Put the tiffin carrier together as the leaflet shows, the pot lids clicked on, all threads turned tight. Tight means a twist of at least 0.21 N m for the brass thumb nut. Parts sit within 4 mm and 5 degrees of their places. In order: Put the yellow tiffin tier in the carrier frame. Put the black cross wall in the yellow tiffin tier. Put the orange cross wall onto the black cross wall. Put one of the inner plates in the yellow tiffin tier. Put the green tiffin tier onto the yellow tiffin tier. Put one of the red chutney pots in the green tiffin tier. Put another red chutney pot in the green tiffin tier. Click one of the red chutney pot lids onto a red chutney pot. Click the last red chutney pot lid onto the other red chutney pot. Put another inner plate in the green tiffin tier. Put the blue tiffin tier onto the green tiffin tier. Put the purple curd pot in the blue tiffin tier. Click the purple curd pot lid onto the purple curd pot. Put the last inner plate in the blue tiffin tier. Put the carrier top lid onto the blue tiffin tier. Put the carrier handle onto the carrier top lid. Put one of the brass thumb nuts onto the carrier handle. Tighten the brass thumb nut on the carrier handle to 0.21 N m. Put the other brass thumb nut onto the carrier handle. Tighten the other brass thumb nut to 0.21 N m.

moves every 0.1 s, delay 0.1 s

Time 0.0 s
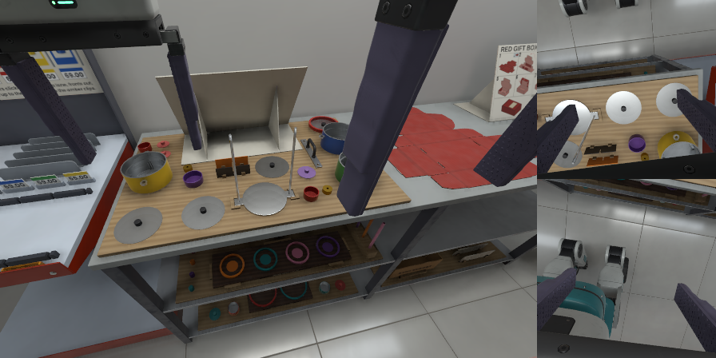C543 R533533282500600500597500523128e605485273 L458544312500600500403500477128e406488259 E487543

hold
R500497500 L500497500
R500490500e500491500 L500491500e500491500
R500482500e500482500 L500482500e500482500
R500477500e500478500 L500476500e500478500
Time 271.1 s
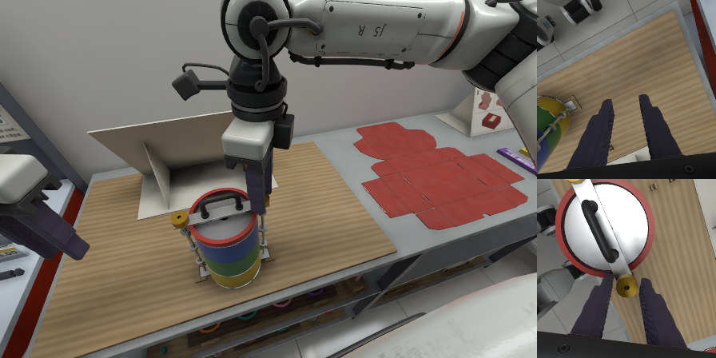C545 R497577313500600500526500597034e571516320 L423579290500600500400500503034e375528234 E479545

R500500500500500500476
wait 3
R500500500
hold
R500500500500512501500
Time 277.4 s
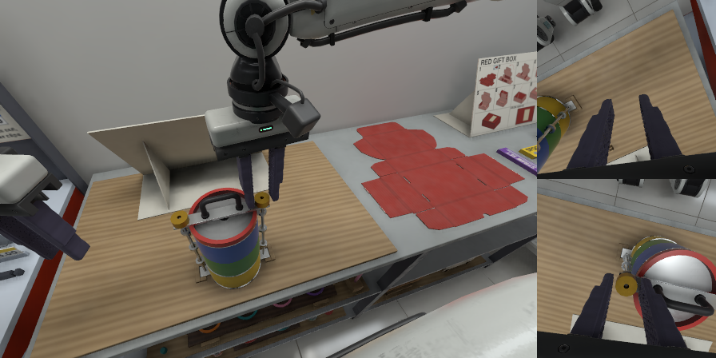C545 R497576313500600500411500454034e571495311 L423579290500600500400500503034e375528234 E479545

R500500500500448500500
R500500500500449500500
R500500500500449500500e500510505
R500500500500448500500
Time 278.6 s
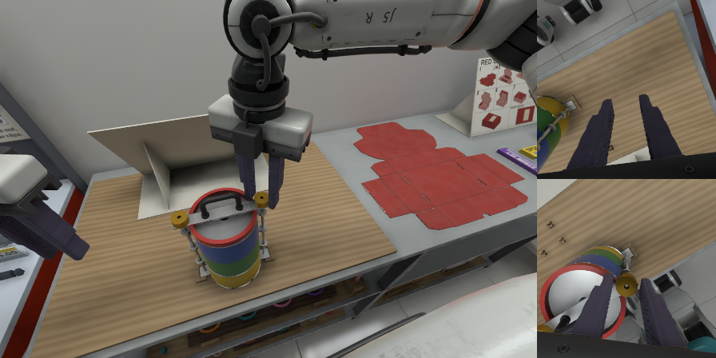C545 R497576313500600500595501468034e573510317 L423579290500600500400500503034e375528234 E479545

hold
hold
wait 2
R500500500500500500476
hold
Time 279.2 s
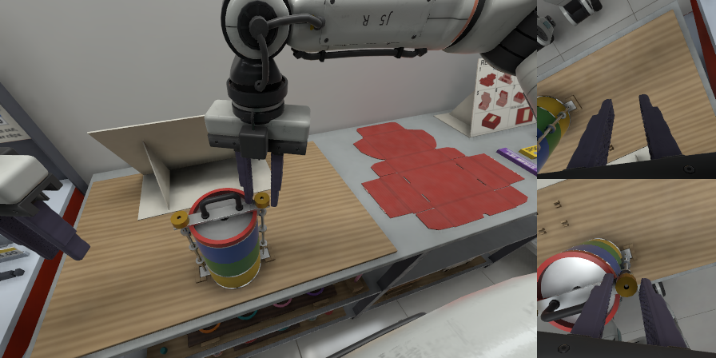C545 R497577313500600500599500484034e572510318 L423579290500600500400500503034e375528234 E479545

hold
hold
R500500500500504500500
R500500500500522500500
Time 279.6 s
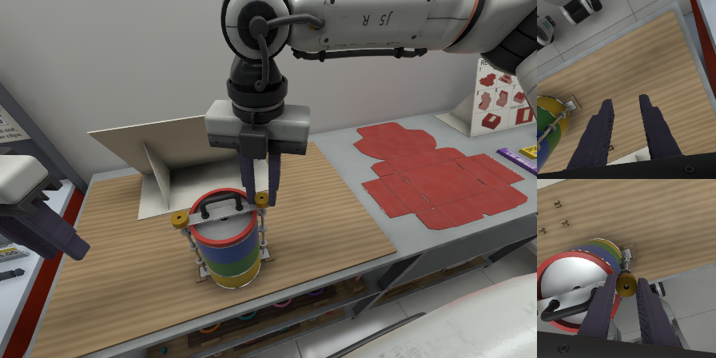C545 R497577313500600500599500485027e572510318 L423579290500600500400500503034e375528234 E479545

R500500500500542500500e501490496
R500500500500552500500
R499500500500554500500
R499500500500555500500
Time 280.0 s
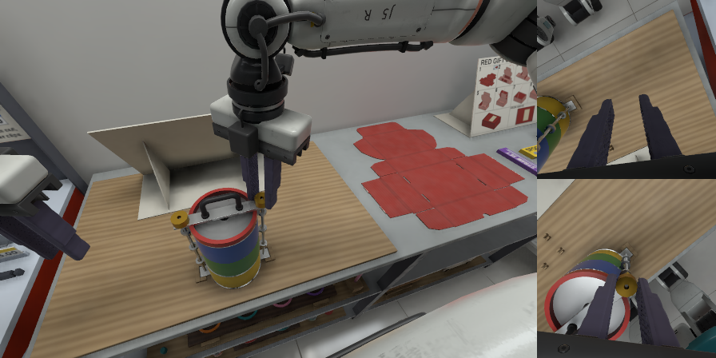C545 R498577313500600500578500437026e572507317 L423579290500600500400500503034e375528234 E479545

R499500500501555500500e500488495
R500500500501554500500
R500500500501554501500e500488494
R500500500500554501500
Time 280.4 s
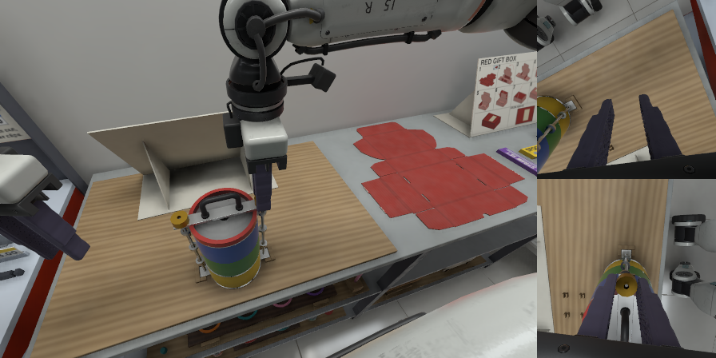C545 R497577313501600500508500400026e572503315 L423579290500600500400500503034e375528234 E479545

R500500500500555500500e498486493
R500500500500555500500
R500500500500555500500
R500500500500555500500
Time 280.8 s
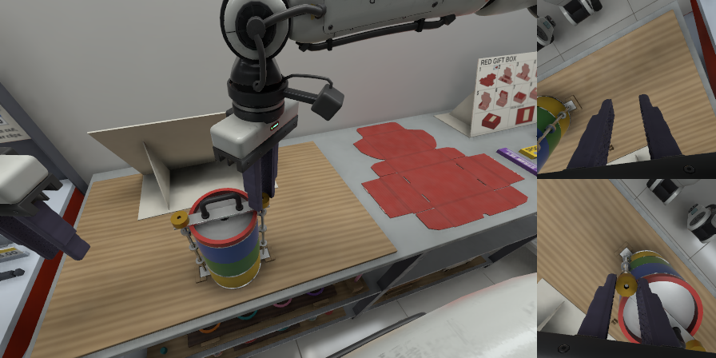C545 R497577313500600500434500425027e572498312 L423579290500600500400500503034e375528234 E479545

R500499500500555500500e496484490
R500499500500555500500
R500499500500555500500
R500500500500554500500
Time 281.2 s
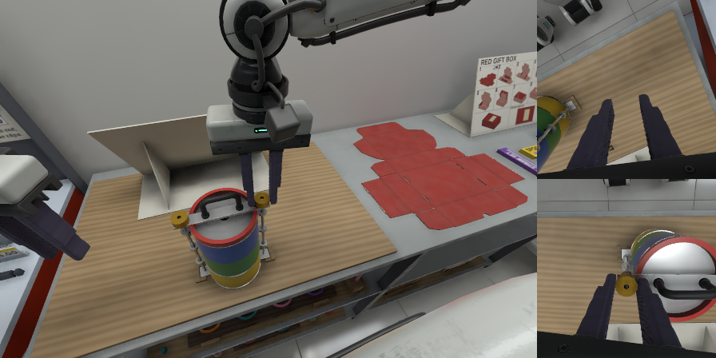C545 R497577313500600500400500496028e570492308 L423579290500600500400500503034e375528234 E479545

R500500501500550500500
R500500500500533500500
hold
hold
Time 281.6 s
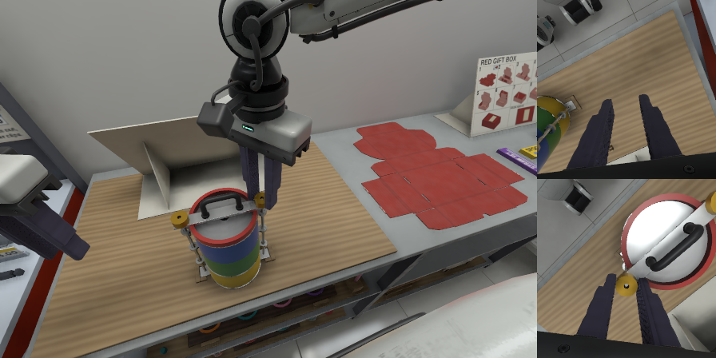C545 R497577313500600500420500560027e569487305 L423579290500600500400500503034e375528234 E479545

hold
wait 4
R500500500500512500500e496494495
R500500500500522500500
R500500500500517500500
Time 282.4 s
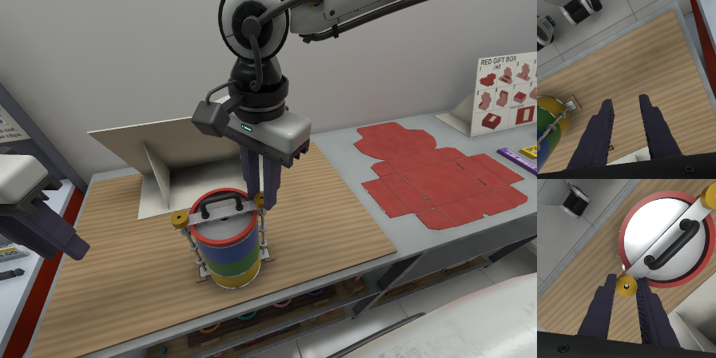C545 R497577313500600500425500566027e568486304 L423579290500600500400500503034e375528234 E479545

hold
hold
R500500500500501500510
R500500500500501500507
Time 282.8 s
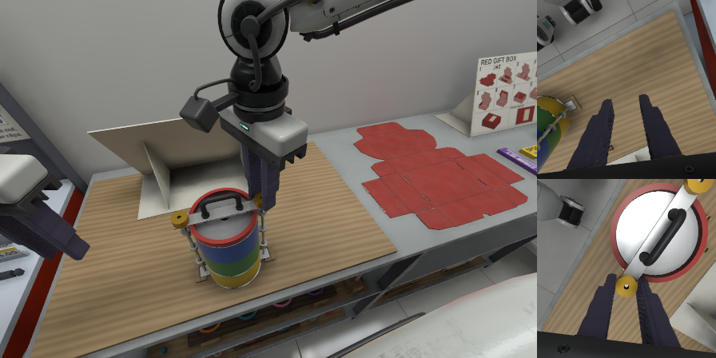C545 R497577313500600500434500576027e568484303 L423579290500600500400500503034e375528234 E479545

hold
hold
R500499500
R500490500
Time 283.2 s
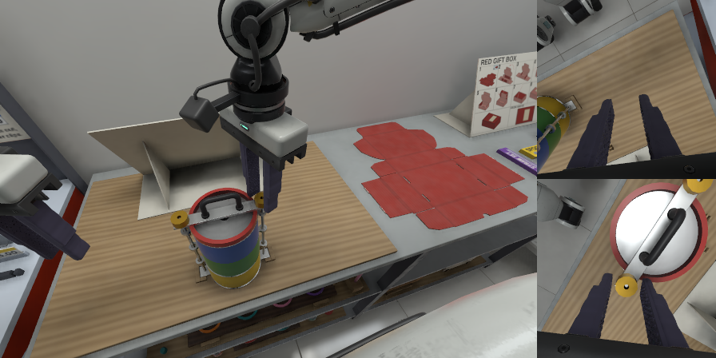C545 R497577313500600500435500576035e568484303 L423579290500600500400500503034e375528234 E479545

R503481501
R515481505
R530487510
R540500513e539513500
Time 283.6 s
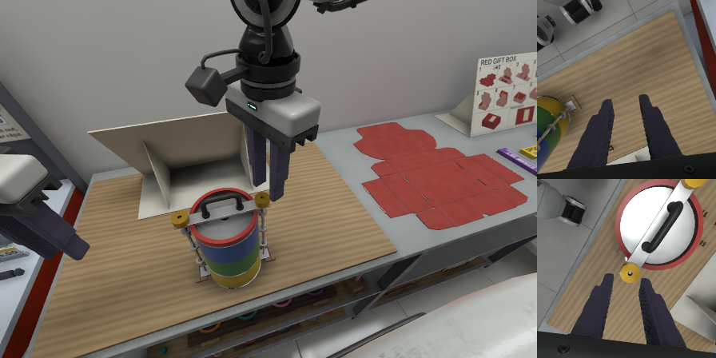C545 R502570315500600500435500576034e572483301 L423579290500600500400500503034e375528234 E479545

R544512514e543525504
R545518514e544534506
R543518513e541536503
R533516510e530530501
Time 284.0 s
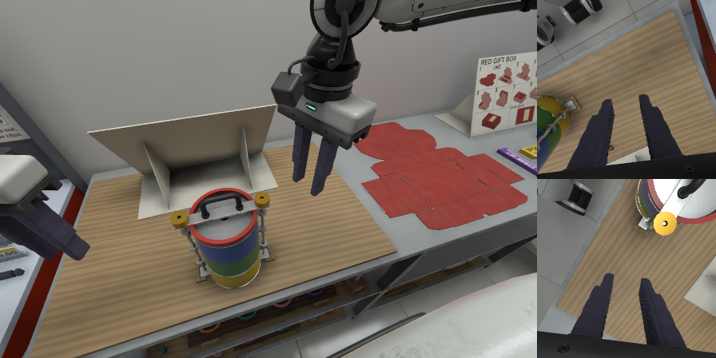C545 R521575321499600500435500576034e591493302 L423579290500600500400500503034e375528234 E479545

R521513507e518519500
R509507503e507508500
hold
R500500500
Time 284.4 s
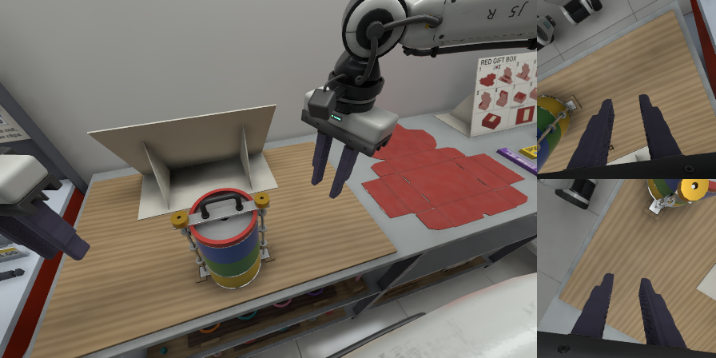C545 R529579323499600500435500576034e600503302 L423579290500600500400500503034e375528234 E479545

hold
hold
hold
hold
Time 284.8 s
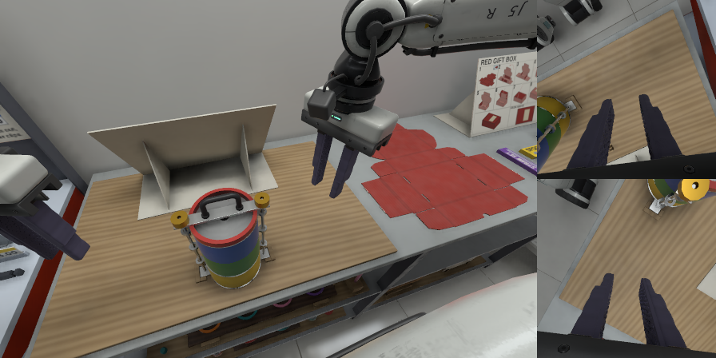C545 R529579323500600500435500576034e600502302 L423579290500600500400500503034e375528234 E479545

hold
hold
hold
hold
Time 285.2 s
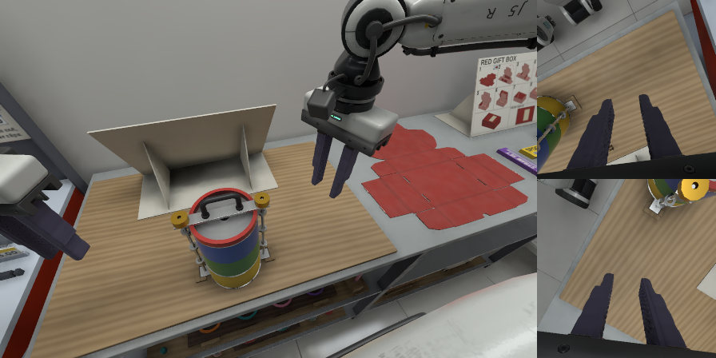C545 R529579323500600500435500576034e600502302 L423579290500600500400500503034e375528234 E479545

done
